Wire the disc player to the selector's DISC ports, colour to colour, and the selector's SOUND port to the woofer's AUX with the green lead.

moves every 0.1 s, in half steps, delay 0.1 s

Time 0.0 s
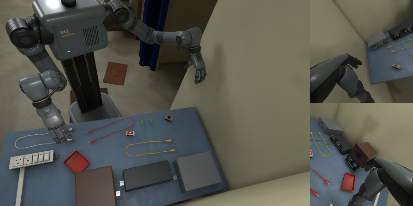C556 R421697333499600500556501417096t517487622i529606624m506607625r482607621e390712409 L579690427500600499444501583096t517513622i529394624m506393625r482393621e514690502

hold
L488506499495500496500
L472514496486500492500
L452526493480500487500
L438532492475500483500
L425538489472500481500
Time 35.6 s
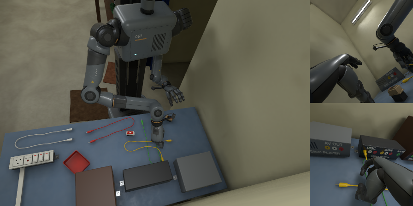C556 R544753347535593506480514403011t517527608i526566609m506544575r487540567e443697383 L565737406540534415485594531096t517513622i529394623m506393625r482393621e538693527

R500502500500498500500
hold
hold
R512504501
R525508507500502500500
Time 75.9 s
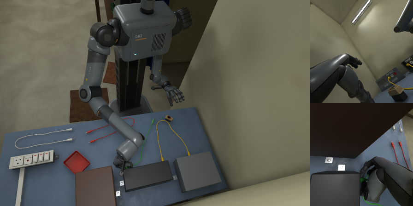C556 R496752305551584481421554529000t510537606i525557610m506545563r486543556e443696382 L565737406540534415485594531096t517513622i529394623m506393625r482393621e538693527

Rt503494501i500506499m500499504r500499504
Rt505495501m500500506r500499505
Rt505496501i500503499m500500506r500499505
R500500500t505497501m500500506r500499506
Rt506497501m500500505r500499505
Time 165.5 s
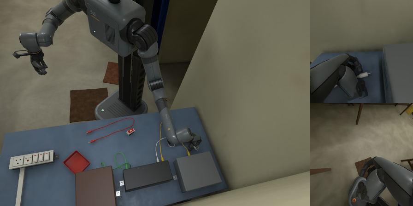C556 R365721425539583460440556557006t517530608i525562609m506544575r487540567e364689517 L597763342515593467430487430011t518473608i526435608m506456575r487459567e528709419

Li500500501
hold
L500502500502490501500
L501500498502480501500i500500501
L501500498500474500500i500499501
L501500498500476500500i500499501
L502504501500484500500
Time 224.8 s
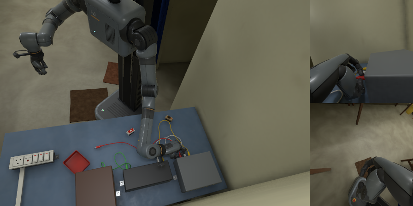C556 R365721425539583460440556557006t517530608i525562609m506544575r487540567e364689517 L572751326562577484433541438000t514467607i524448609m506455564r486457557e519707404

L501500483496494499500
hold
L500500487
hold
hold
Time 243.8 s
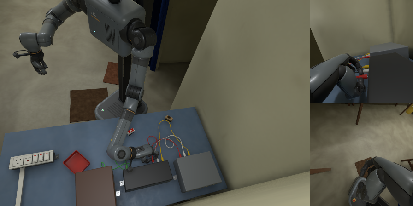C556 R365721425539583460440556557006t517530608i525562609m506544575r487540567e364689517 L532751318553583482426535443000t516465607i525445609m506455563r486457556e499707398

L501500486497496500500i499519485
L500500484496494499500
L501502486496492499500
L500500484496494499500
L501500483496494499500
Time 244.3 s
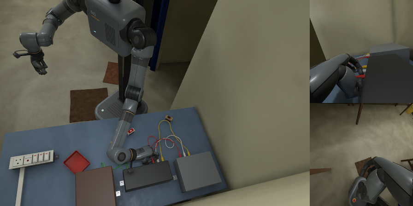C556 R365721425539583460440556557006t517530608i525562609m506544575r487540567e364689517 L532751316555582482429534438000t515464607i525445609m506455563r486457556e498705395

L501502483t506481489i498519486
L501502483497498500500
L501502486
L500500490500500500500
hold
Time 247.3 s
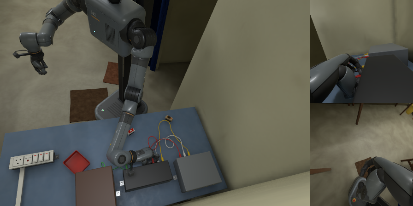C556 R365721425539583460440556557006t517530608i525562609m506544575r487540567e364689517 L532751314555582482430533437000t512462606i525445609m506455563r486457556e497703392

L498500499500502500500
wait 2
Lt505490495i499512493
Lt502497499i500504498
Lt500501500i500499500
Lt500501500
L500502500t500502500i500498500
Lt500502500
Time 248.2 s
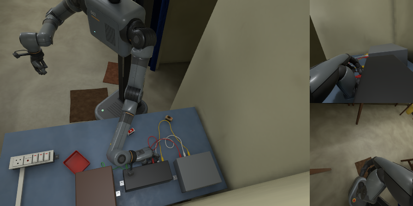C556 R365721425539583460440556557006t517530608i525562609m506544575r487540567e364689517 L532751314555581481429533437000t512463607i525443610m506455563r486457556e497704393

Lt501506500i500494499m500500502r500501502
Lt504506501m500501506r500501505
Lt504504501m500502507r500501505
Lt504501501i500499500m500501507r500501505
Lt504501501i500501500m500500506r500501505
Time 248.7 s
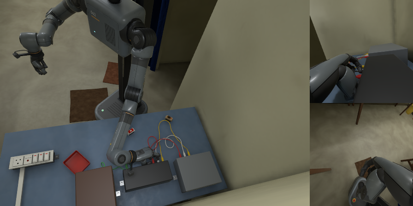C556 R365721425539583460440556557006t517530608i525562609m506544575r487540567e364689517 L532752314555582481429533437006t514469607i525437609m506457569r487458561e497704393

Lr500501505
Lt504501500
Lt504501500
L500498497m500500501
L497490498t504501501
L491482498
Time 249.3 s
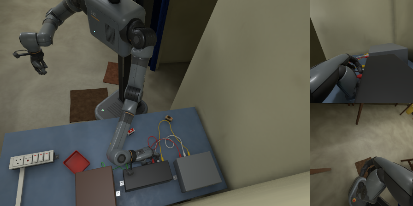C556 R365721425539583460440556557006t517530608i525562609m506544575r487540567e364689517 L532752314555582481429533438006t516469607i525438609m506456574r487459566e498704393

L485474506e483504512
L478470518
L475474539
L475480554t498500500
L478486564
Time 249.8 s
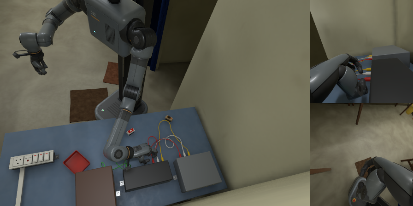C556 R365721424539583460440556557006t517530608i525562609m506544575r487540567e364689517 L527746319555582481429533438006t520470608i525438609m506457575r487459566e495706399

L481490564
L485496552
L490500535
L494502521
L499502512
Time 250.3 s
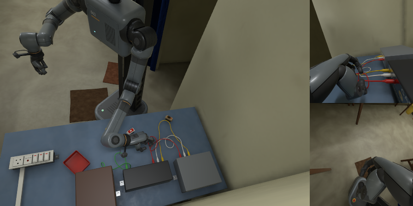C556 R365721425539583460440556557006t517530608i525562609m506544575r487540567e364689517 L523743333555582481429533437006t518470608i525438609m506457575r487459566e494711413

L499500504
hold
L499500502
hold
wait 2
L495498506500510503500t499506500i500494500
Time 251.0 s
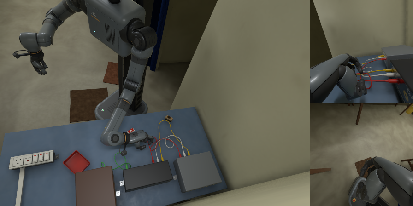C556 R365721425539583460440556557006t517530608i525562609m506544575r487540567e364689517 L522744335555582481429533437006t518470608i525438609m506457575r487459566e494712414

L490496515501520508500t499511500i501489500
R500500500 L487494523501528511500t499511501e535512556
L482494526501534511500t500507500e547510560
L481498528503536512500e547506563
L478500528502534514500i500499500e541502561
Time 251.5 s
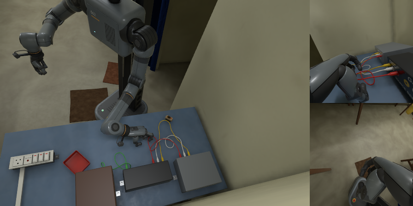C556 R365721424539583460440556557006t517530608i525562609m506544575r487540567e364689517 L518743339543586471415527456023t517481608i526427609m506457575r487459566e500714425

L479498527503534512500e551500555
L478500528506536512500e553496552
L479502530506536512500e545492553
L479502530506536512500e536490554
L479502527507534513500e533488552
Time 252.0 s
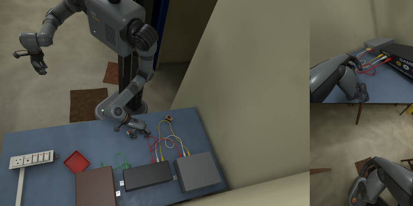C556 R365721424539583460440556557006t517530608i525562609m506544575r487540567e364689517 L512743347521591463402518487023t517481608i526427609m506457575r487459566e513713440

L479502527509534512500e548484540
L480504525507536511500e570478524
L480506525508536509500e585474511
L482508526510534510500e582470506
L483512525511534509500e563472511
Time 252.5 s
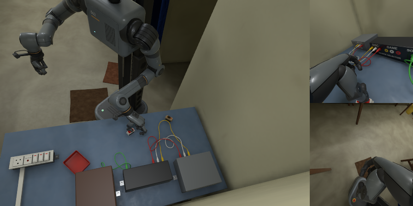C556 R365721424539583460440556557006t517530608i525562609m506544575r487540567e364689517 L505744354500594467403508521023t517481608i526427609m506457575r487459566e528708449

L483512522511536509500
L482512519511536509500
L486514517512534507500
L490516513511530506500
L494516508508520503500
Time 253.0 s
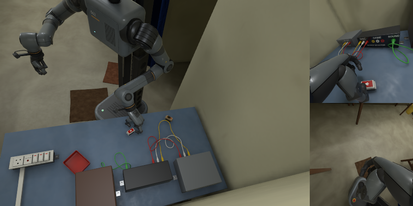C556 R365721424539583460440556557006t517530608i525562609m506544575r487540567e364689517 L500748360485597479414498551023t517481608i526427609m506457575r487459566e541701453

L498514503504512501500
L499510502502508501500
L499506502502506501500
L499504502
L500504500
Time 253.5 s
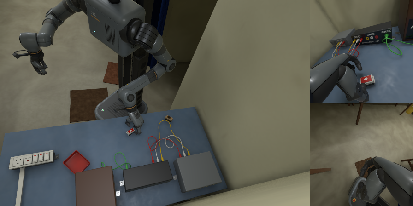C556 R365721424539583460440556557006t517530608i525562609m506544575r487540567e364689517 L499751361482597484420495560023t517481608i526427609m506457575r487459566e545699454

L500502500
hold
hold
L498508499t500498499i500502499
L495518496t501493498i500507498m500500498r500500498e502502491
L495524496t500497499i500503499m500500499r500501500
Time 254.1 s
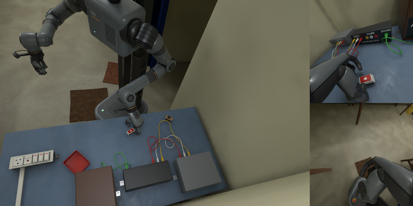C556 R365721424539583460440556557006t517530608i525562609m506544575r487540567e364689517 L499752361482597484420494559022t517480608i526427608m506457575r487459566e544699454

L495528496t501492498i500507498m500500498r500500498
L497528498t499502501i500497501m500500501r500500501
L498524499r500500501
L500520500
L498516499
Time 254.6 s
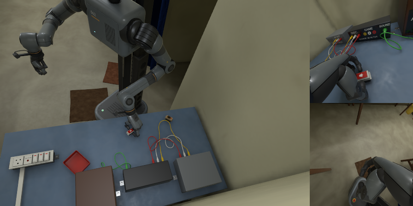C556 R365721424539583460440556557006t517530608i525562609m506544575r487540567e364689517 L498759360482597484420495559018t517478607i526429608m506457574r487460566e544700452

L498510499t500501500
hold
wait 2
Lt500495500i499504500
hold
Li499504500
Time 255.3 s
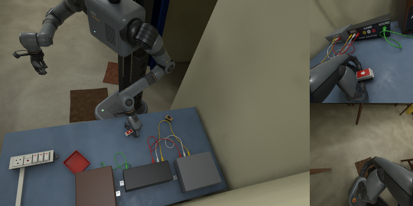C556 R365721424539583460440556557006t517530608i525562609m506544575r487540567e364689517 L498761360482597484420495559019t517478607i526429609m506456575r487460566e543701452

Li499504500
Li499504500
Lt500499500i499504500
Lt500498500i499504500
Lt500497500i499504500
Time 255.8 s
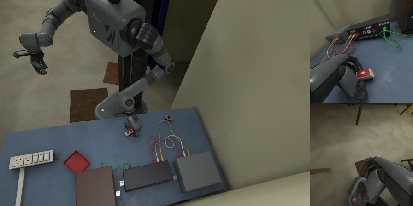C556 R365721424539583460440556557006t517530608i525562609m506544575r487540567e364689517 L498761360482597484420495559011t517474608i526436609m506456575r487460566e543701452

Lt500498500i500502500
Lt501499499i500501499
Lt501497498i500503498m500500497r500500498
Lt501495498i500505498r500500497
Li500505498m500500497
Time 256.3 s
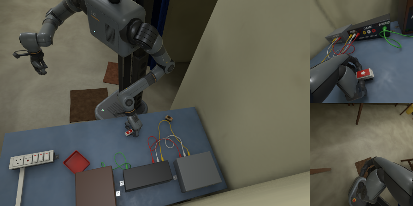C556 R365721424539583460440556557006t517530608i525562609m506544575r487540567e364689517 L498761360482597484420495559008t517472607i525438608m506456573r487460566e543701452

Lt500495499i499506498m500500497r500500497
Lt501494499m500500497r500500497
Lt501494498m500500497
L500500500500506500500m500500497r500500497
L501500498500514500500
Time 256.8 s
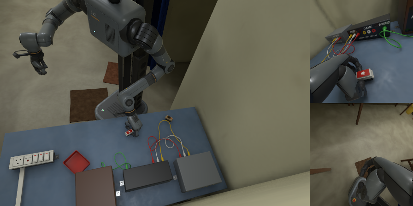C556 R365721424539583460440556557006t517530608i525562609m506544575r487540567e364689517 L498761360482597484420495560007t517471607i525439609m506456569r487460561e543701452

L501500496500522500500m500500497r500499497
L501498496500530500500
L501498496502534501500e544472486
L501500493502534501500m500499498r500499499
L501500493500534500500
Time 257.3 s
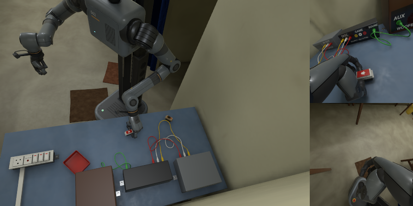C556 R365721424539583460440556557006t517530608i525562609m506544575r487540567e364689517 L498760359478597490437494578007t517471607i525439609m506456565r487459558e551696450

L501498493499534502500
L501500496499532502500r500499499
L501500496500530500500e533468478
L501500496500526500500
L501502496500522500500
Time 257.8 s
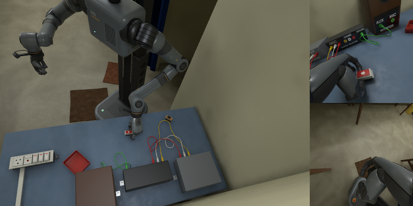C556 R365721424539583460440556557006t517530608i525562609m506544575r487540567e364689517 L497760358476597496463495593008t517471607i525439609m506455564r486457557e560688446

L500502497500514500500
hold
L500500500
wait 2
Lt501497499i500503498
Lt501500500i500501500
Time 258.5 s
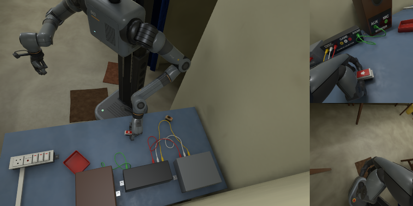C556 R365721424539583460440556557006t517530608i525562609m506544575r487540567e364689517 L498761357476597498471495595008t517471607i525439609m506455564r486457556e563685443

Lt500501500i500499500
Lt500502500i500498500
Lt500503500i500498500
Lt500503500i500497500
Lt500508500i501491500m500501504r500501504
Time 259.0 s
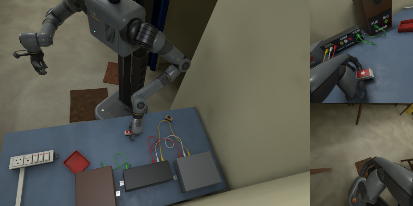C556 R365721424539583460440556557006t517530608i525562609m506544575r487540567e364689517 L498761357476597498471495595012t517474607i526436609m506455564r486457556e563685443

Lt500513502i501486500m500501507r500501505
Lt500516510i501483508m500501507r500501505
Lt500511507m500500506r500501505
Lm500500504r500501505
Lt500502501i500497502m500500503r500501504
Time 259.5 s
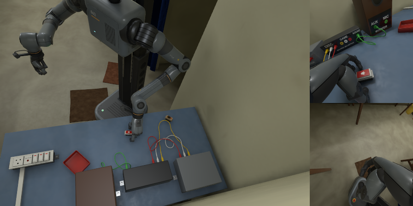C556 R365721424539583460440556557006t517530608i525562609m506544575r487540567e364689517 L497760357476597498471495595036t517490615i527419616m506457572r487459563e563685443

Li500497501
Li500496501r500500501
L501494498
L501478498i501495501
L500456500i500499500
L500438500i500501500e522472495
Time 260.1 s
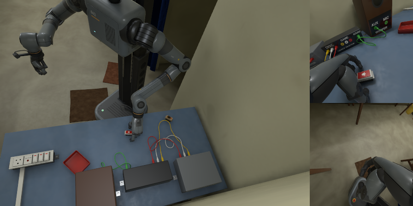C556 R365721424539583460440556557006t517530608i525562609m506544575r487540567e364689517 L498758357476597498471495595040t516492616i527415617m506457574r487460566e563684443

L500428500
L500426500
L500434500
L500446500
L498464499e511484493
